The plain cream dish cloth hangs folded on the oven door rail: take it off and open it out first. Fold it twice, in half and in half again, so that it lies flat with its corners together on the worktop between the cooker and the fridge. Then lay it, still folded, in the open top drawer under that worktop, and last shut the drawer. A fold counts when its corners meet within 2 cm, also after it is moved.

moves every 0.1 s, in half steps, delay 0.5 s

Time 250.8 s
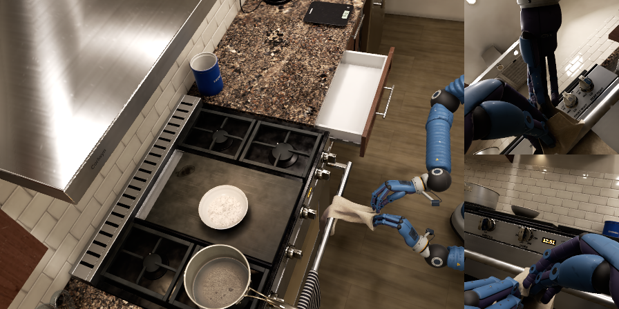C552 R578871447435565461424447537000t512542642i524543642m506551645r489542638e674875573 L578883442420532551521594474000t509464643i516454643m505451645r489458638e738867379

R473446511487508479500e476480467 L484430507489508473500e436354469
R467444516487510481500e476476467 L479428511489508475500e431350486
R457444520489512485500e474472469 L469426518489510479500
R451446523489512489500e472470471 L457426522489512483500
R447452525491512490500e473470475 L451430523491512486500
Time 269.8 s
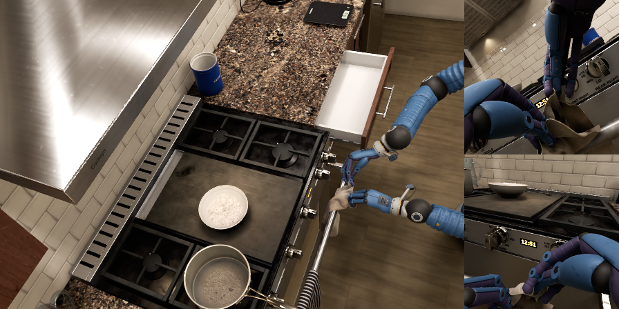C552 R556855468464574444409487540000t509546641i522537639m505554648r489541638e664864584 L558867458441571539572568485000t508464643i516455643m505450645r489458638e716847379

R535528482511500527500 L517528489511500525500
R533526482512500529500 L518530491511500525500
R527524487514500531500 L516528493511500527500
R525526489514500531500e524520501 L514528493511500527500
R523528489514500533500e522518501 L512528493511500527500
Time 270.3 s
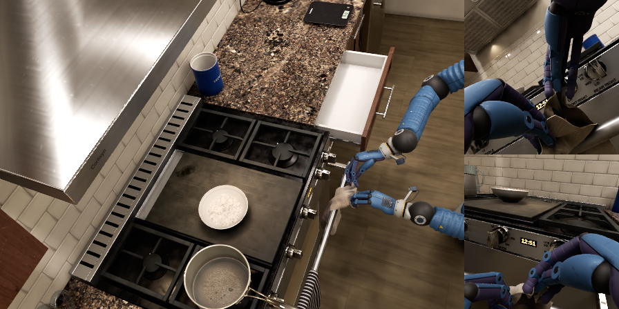C552 R561858468456573448412474539000t509546641i522537639m505554648r489542638e666865586 L561870458434562542564576488000t508464643i516455643m505450645r489458638e721854382

R521528489514500533500 L510528493513500527500
R521526489514500531500 L510526495513500525500
R514512493507500520500 L506514498507498516500
R506504496 L504502500
R502496498500500502500 L502496498500500502500
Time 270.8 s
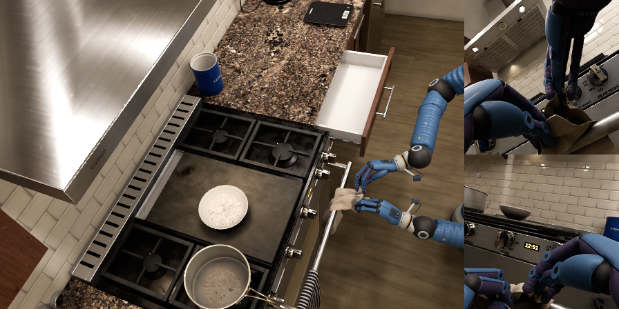C552 R567865464436563456423446534000t509546641i522537639m506554648r489541638e674872587 L563877456422540548544590497000t508464643i516455643m505451645r489458638e730868391

hold
hold
hold
hold
hold
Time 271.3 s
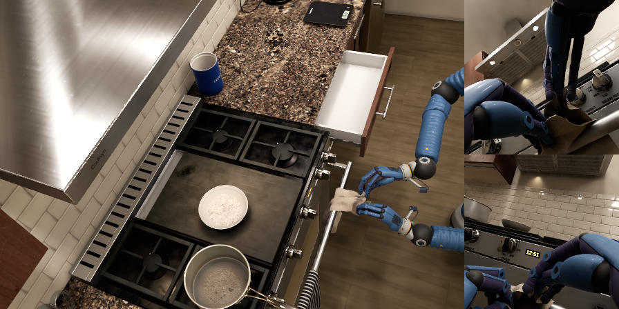C552 R570870463426554461434431529000t509546641i522537639m506554648r489541638e679876587 L564881456417525549530595503000t508464643i516455643m505451645r489458638e731874399

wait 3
R490478505493500486500
R476460509486500471500
R472452509484500465500e464472494
R474454509486500465500e462468494
R474454509488500469500e464470492
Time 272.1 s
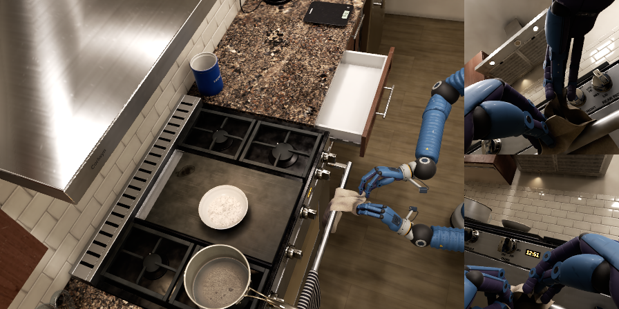C552 R570870463425554461434430529000t509546641i522537639m506554648r489541638e679876587 L564881455417525550530595503000t508464643i516455643m505451645r489458638e731873399

R475456511489500475500e468474492
R474460509489500477500
R478462507491500480500
R498482500498498496500
R518506493505498514500
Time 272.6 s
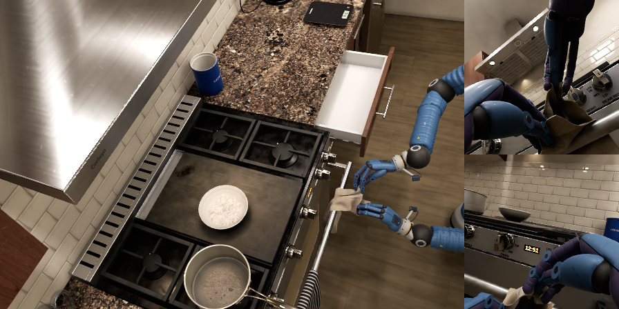C552 R565863464437564455422448535000t509546641i522537639m506554648r489541638e673871586 L564881455417525550530595503000t508464643i516455643m505451645r489458638e731873399

R529524488507498526500
R535530486508498532500
R537534484508498534500e536530508
R537534484508498534500
R535534484510496534500
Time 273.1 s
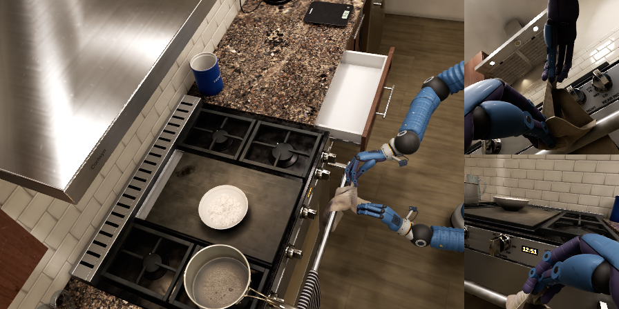C552 R560855466452571448413469538000t509546641i522537639m505554648r489541638e667866584 L564881456417525550530595503000t508464643i516455643m505451645r489457638e731873399

R535534484510496530500
R524520491505498520500
hold
hold
hold
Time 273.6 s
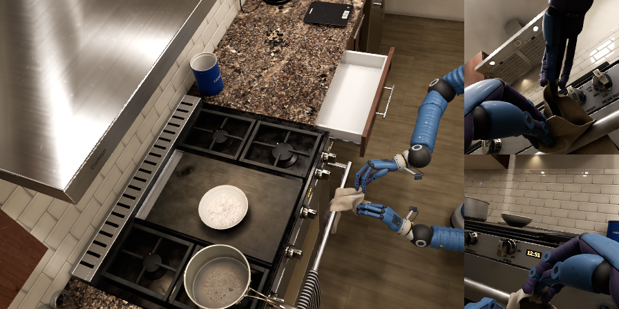C552 R566861463436561452423446534000t509546641i522537639m506554648r489541638e676873587 L564881455417525550530595503000t508464643i516455643m505451645r489458638e731873399

hold
hold
Rt507518497i498497498m500484491r500503500
Rt505501501i500506501m500492493r500508500
Rt503486503i501512502m500500496r500512500
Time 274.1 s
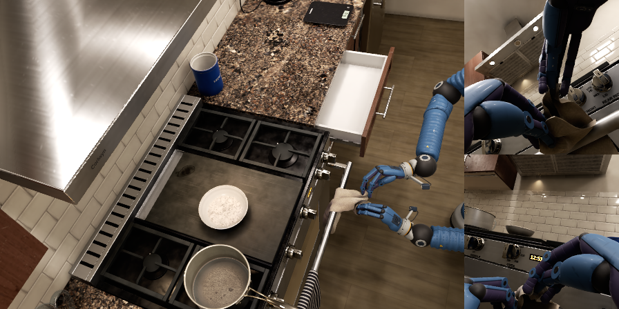C552 R571867461428551454433432530000t509546641i522537639m506554648r489541638e681877587 L564881455417525550530595503000t508464643i516455643m505451645r489458638e731873399

Rt503482503i501514502m500499495
Rt507477503i502517504m500496494r500505500
Rt509480502i501516504m500496495r500502500
Rt504494500i500505501m500499499
Rt499499500i500501500m500503501r500503500
